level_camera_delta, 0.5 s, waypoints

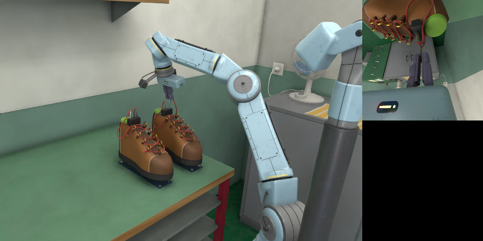R -30 323 1106, 19 96 20, -72 0 69, 5. Base. Camera 563, 2 36 93, 100 -5 0

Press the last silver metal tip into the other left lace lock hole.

R499513499500500500495 B500500500
